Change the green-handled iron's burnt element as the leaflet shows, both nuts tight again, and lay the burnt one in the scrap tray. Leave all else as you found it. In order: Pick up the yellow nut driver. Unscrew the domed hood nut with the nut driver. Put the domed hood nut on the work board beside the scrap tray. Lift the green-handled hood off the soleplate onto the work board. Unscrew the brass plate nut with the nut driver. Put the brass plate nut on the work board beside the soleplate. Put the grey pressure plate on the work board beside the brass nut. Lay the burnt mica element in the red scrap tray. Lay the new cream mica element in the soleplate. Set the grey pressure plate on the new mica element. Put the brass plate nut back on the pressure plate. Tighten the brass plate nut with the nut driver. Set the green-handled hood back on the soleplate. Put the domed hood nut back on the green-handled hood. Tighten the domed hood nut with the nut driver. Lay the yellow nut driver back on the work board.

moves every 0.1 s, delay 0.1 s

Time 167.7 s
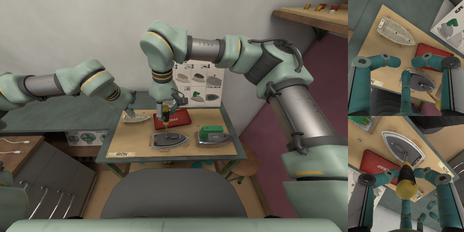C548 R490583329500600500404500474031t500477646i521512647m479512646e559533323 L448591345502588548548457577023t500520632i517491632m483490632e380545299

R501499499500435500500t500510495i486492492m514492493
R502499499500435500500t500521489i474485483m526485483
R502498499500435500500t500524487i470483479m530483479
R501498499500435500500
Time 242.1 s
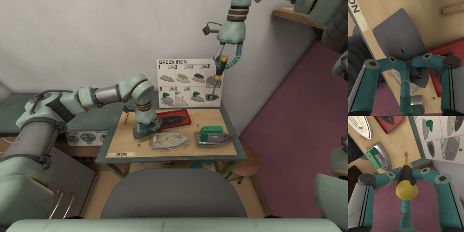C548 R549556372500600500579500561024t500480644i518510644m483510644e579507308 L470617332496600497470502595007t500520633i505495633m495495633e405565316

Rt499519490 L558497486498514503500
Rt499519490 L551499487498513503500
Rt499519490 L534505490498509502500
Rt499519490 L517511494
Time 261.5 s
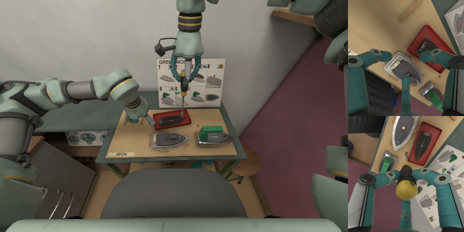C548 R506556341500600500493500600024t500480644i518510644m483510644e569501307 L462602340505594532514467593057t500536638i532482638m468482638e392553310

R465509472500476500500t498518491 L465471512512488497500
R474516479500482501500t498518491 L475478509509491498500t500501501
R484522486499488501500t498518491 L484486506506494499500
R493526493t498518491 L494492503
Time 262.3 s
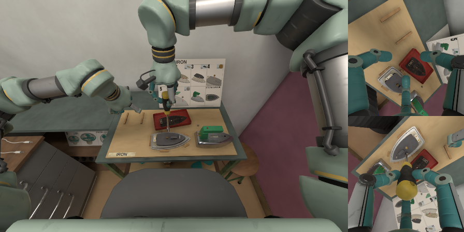C548 R491571331501600500461500592024t500480644i518510644m483510644e559507313 L448591346503588548498452588058t500537639i532482638m468482638e380549299

R501520499t498518491
R501510499t498518491
Rt498518491
Rt498518491
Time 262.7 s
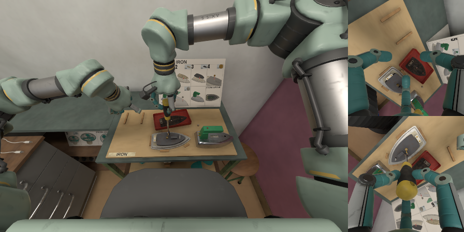C548 R492578331501600500461500592024t500480644i518510644m483510644e560511315 L448591345503588548498452588058t500537639i532482638m468482638e380549299

Rt498518491
Rt498518491
Rt498518491
R501499499t498518491 L501498499
R502499499t498518491 L502498499
R503499499t498518491
Rt498518491
Rt498518491
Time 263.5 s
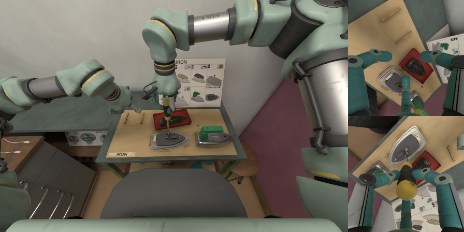C548 R492578331500600500461500592024t500480644i518510644m483510644e560511315 L449591346503588548498452588058t500537639i532482638m468482638e380549300

Rt498518491
R501498499t498518491
Rt498518491
R499500497t498518491
R497502494t498518491
R496504492t498518491
R496504491t498518491
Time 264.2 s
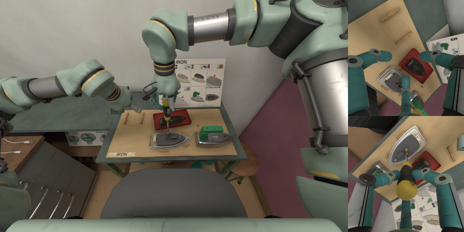C548 R491579331500600500461500592024t500480644i518510644m483510644e559512315 L449591346503588548498452588058t500537639i532482638m468482638e380549300

R497502493t498518491
Rt498518491
Rt498518491
Rt498518491
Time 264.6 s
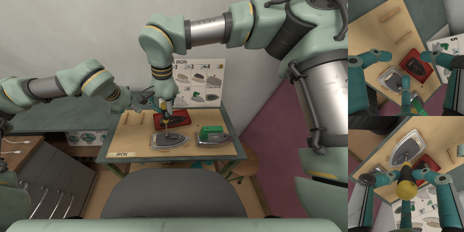C548 R490580329501600500461500592024t500480644i518510644m483510644e558512316 L449591346503588548498452588058t500537639i532482638m468482638e380549300

Rt498518491
Rt498518491
R501501499t498518491
R501503499500501500500t498518491
R501504498500517500500t498518491
R501501498500539500500t498518491m538485471
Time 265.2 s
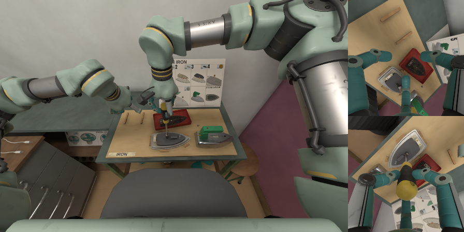C548 R490581329500600500463500593024t500480644i518510644m483510644e558513316 L449591346503588548498452588058t500537639i532482638m468482638e380549300

R501501497500557500500t498518491
R501501498500564500500t498518491
R501501498500566500500t498518491
R501501498500567501500t498518491
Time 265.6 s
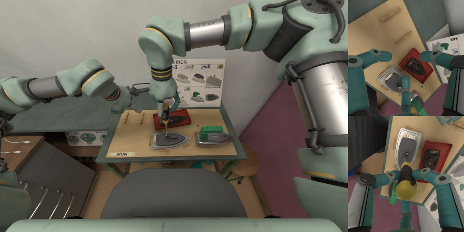C548 R490581328501600500530500595024t500480644i518510644m483510644e558514317 L449591346503588548498452588058t500537639i532482638m468482638e380549300

R501501498500567501500t498518491
R500501498500566500500t498518491
R500501499499566500500t498518491
R500501499499566500500t498518491
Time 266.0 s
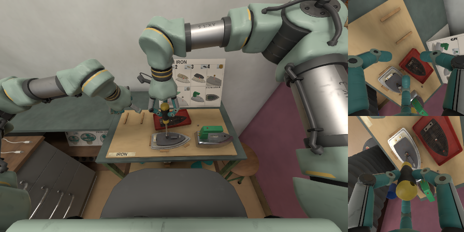C548 R489581328500600500591500541024t500480644i518510644m483510644e559515317 L449591346503588548498452588058t500537639i532482638m468482638e380549300

R500501499500566500500t498518491
R500501499500566500500t498518491
R500501499500566500500t498518491e500512505
R501501499500567500500t498518491
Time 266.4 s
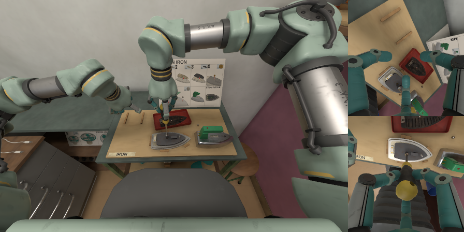C548 R489581328499600500592500460024t500480644i518510644m483510644e559517318 L449591346503588548498452588058t500537639i532482638m468482638e380549300

R501501499499567500500t498518491
R501501499499566500500t498518491
R501502500500566500500t498518491
R502502500500566500500t498518491
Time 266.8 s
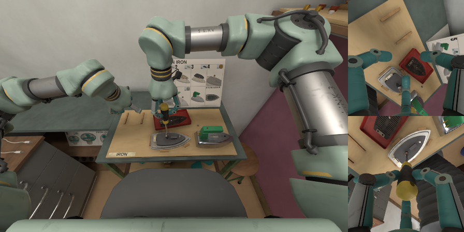C548 R489581329499600500531500405024t500480644i518510644m483510644e559520319 L449591346503588548498452588058t500537639i532482638m468482638e380549300

R502503499500566500500t498518491
R502503499500566500500t498518491
R502504499499567500500t498518491
R502505500499567500500t498518491
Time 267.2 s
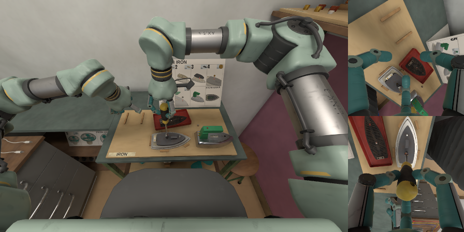C548 R489582329499600501450500413024t500480644i518510644m483510644e559523320 L449591346503588548498452588058t500537639i532482638m468482638e380549300

R502505500499566500500t498518491
R503506499500565500500t498518491
R503506498500549500500t498518491m537485472
R502506498499527500500t498518491
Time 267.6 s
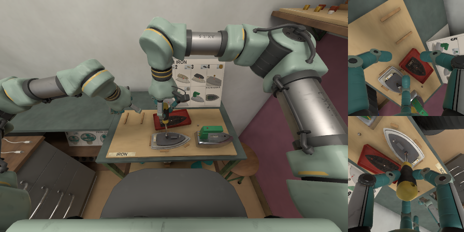C548 R489582329499600501402499478024t500480644i518510644m483510644e559526321 L449591346503588548498452588058t500537639i532482638m468482638e380549300

Rt498518491
Rt498518491
Rt498518491
Rt498518491
R502501499t498518491
R501496499500500500500t498518491
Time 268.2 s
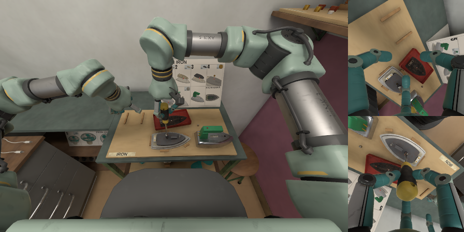C548 R489582329499600501400499492024t500480644i518511644m483510644e560527322 L449591346503588548498452588058t500537639i532482638m468482638e380549300

R501494499500484501500t498518491m538485471
R500494498500462501500t498518491m538485470
R500496498500444501500t498518491
R500498497501437500500t498518491m538485471
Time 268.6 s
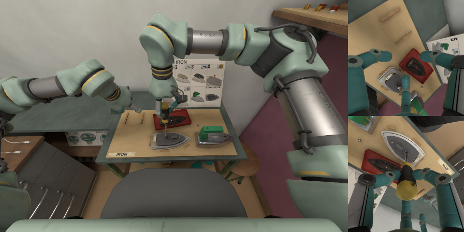C548 R489581329499600500404499473024t500480644i518510644m483510644e560526321 L449591346503588548498452588058t500537639i532482638m468482638e380549299

R500498497501436500500t498518491
R501498498501436500500t498518491
R501498498500436500500t498518491
R501498498500436500500t498518491
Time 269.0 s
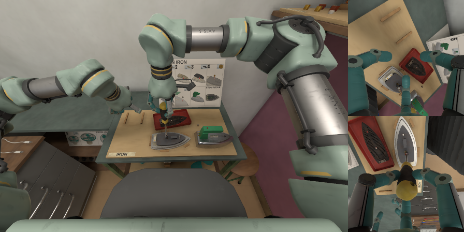C548 R489580329499600500453499412024t500480644i518510644m483510644e559522320 L449591346503588548498452588058t500537639i532482638m468482638e380549300

R501499497500436500500t498518491
R501499497500436500500t498518491
R501498498501436501500t498518491
R502498498500436501500t498518491
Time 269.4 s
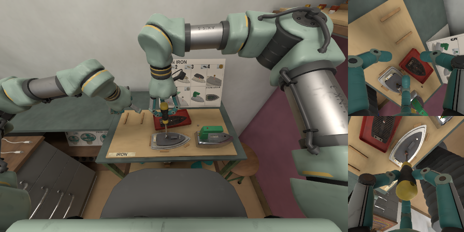C548 R489580328500600499533499406024t500480644i518510644m483510644e559519319 L449591346503588548498452588058t500537639i532482638m468482638e380549300

R502498498500436501500t498518491
R503499498500436500500t498518491
R502499498501436500500t498518491
R502499498501436500500t498518491
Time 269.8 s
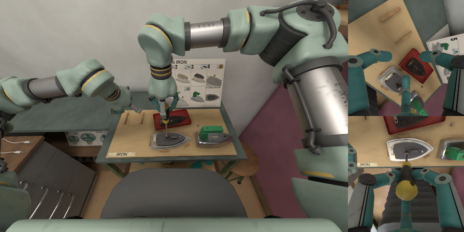C548 R489580328500600498591499459024t500480644i518510644m483510644e558516318 L449591346503588548498452588058t500537639i532482638m468482638e380549300

R502498498501436500500t498518491
R503498499500436500500t498518491
R503498500500435500500t498518491i464486473
R502498500500435500500t498518491
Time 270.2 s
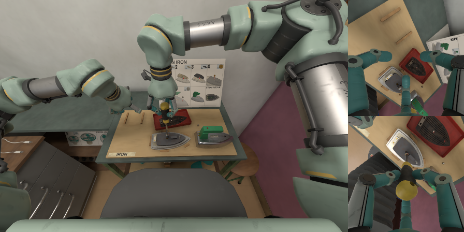C548 R489580328501600500592499539024t500480644i518510644m483510644e558514317 L449591346503588548498452588058t500537639i532482638m468482638e380549300

R502498500500436500500t498518491m538485470
R502499499500436500500t498518491
R502499500500436501500t498518491
R501499500500437501500t498518491
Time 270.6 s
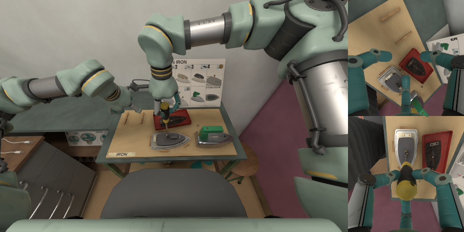C548 R490580328501600500534499594024t500480644i518510644m483510644e558513316 L449591346503588548498452588058t500537639i532482638m468482638e380549300

R501498500500452500500t498518491
R501498499500474500500t498518491
Rt498518491
Rt498518491
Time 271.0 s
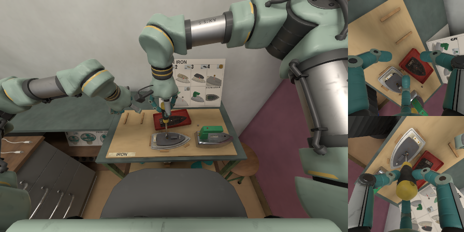C548 R490580329500600501472499596024t500480644i518510644m483510644e558512316 L449591346503588548498452588058t500537639i532482638m468482638e380549300

Rt498518491
Rt498518491
Rt498518491
R502498497501500500500t498518491
Rt498518491
R501498497t498518491
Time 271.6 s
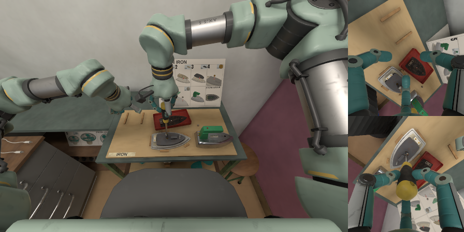C548 R490580329500600501471499596024t500480644i518510644m483510644e559512316 L449591346503588548498452588058t500537639i532482638m468482638e380549300

Rt498518491
Rt498518491
Rt498518491
Rt498518491
R502501498t498518491
R502503497t498518491
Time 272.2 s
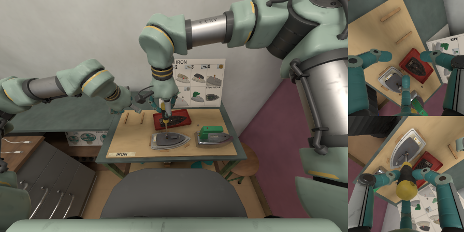C548 R490580328500600501471499596024t500480644i518510644m483510644e559512316 L449591346503588548498452588058t500537639i532482638m468482638e380549300

R501503497500516500500t498518491
R500501498500538500500t498518491
R499499498500556500500t498518491e497508504
R499499498500562500500t498518491
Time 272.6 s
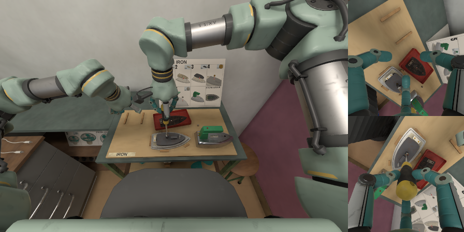C548 R490582328500600501490499600024t500480644i518510644m483510644e559513316 L449591346503588548498452588058t500537639i532482638m468482638e380549300

R498499498500564500500t498518491
R499499498500564500500t498518491
R499499498500564500500t498518491
R500499499500564500500t498518491
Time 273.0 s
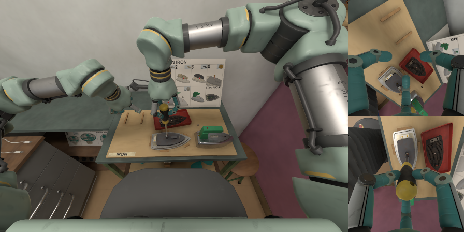C548 R489582328501600500565499576024t500480644i518510644m483510644e558515317 L449591346503588548498452588058t500537639i532482638m468482638e380549300

R500499500500564500500t498518491
R501499500500564500500t498518491
R502499501500564500500t498518491
R502499501500564500500t498518491
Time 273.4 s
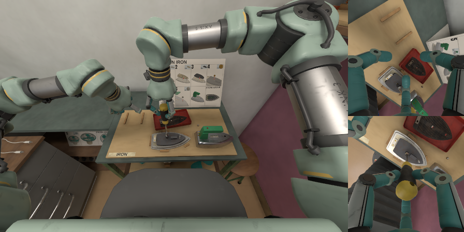C548 R489582328501600499600499504024t500480644i518510644m483510644e557517318 L449591346503588548498452588058t500537639i532482638m468482638e380549300

R501499502500564500500t498518491
R501499502500564500500t498518491
R501499502500564499500t498518491
R501499501500564499500t498518491
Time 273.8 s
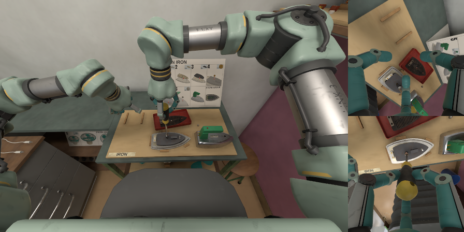C548 R489582329500600499571499430024t500480644i518510644m483510644e558519319 L449591346503588548498452588058t500537639i532482638m468482638e380549300

R501499499500564500500t498518491
R502500498500564500500t498518491e503513504
R503501498500564500500t498518491
R504501498500564500500t498518491
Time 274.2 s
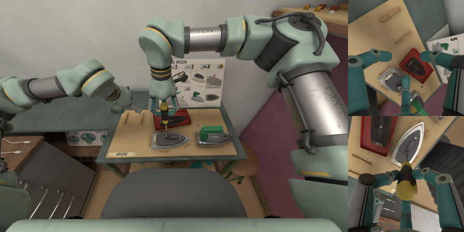C548 R489582329499600499498499400024t500480644i518510644m483510644e559521320 L449591346503588548498452588058t500537639i532482638m468482638e380549300

R504500498500564500500t498518491
R504500498500564500500t498518491
R504501498499564500500t498518491
R504501498499563500500t498518491
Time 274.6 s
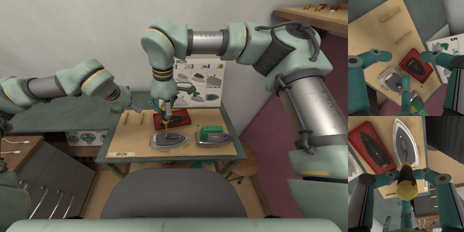C548 R490582329499600499425499433024t500480644i518510644m483510644e560525321 L449591346503588548498452588058t500537639i532482638m468482638e380549300

R503501499499547500500t498518491
R502500499500525500500t498518491
Rt498518491
R501499498500502500500t498518491
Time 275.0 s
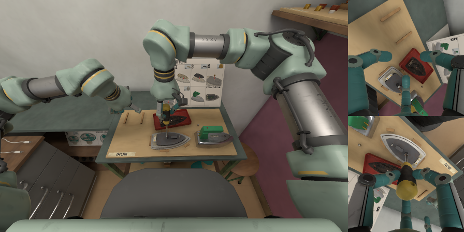C548 R490583329498600500401498489024t500480644i518510644m483510644e561528322 L449591346503588548498452588058t500537639i532482638m468482638e380549300

Rt498518491
Rt498518491
Rt498518491
R500499499t498518491
R498499499t498518491
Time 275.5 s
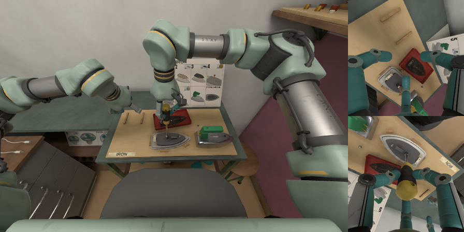C548 R490583329498600500400498491024t500480644i518510644m483510644e561528322 L449591346503588548498452588058t500537639i532482638m468482638e380549300

Rt498518491
Rt498516492i468484476m534483473
Rt499508497i483494492m518493491
R501498498t500499500i500501500m500500501
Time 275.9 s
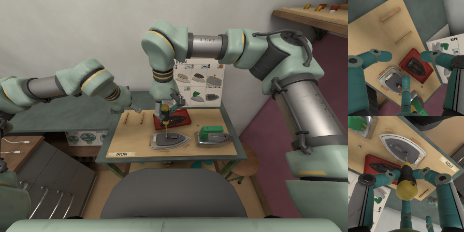C548 R490583329499600500400499491025t500479644i519510644m483510644e560528322 L449591346503588548498452588058t500537639i532482638m468482638e380549300

Rt500499500i501501500m499501500
Rt500498500i501502500m498502500
Rt500498499
Rt500498500i500501500
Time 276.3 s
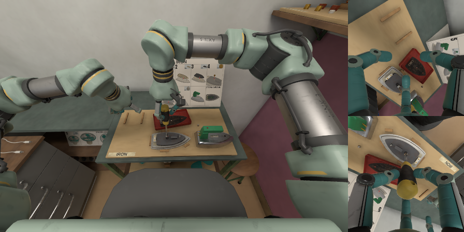C548 R490583329499600500400498490030t500477645i521512645m480512645e560528322 L449591346503588548498452588058t500537639i532482638m468482638e380549300

Rt500499500
hold
R501499498500500499500
R500498498501499498500
R500498497501484499500
R500498498500462499500
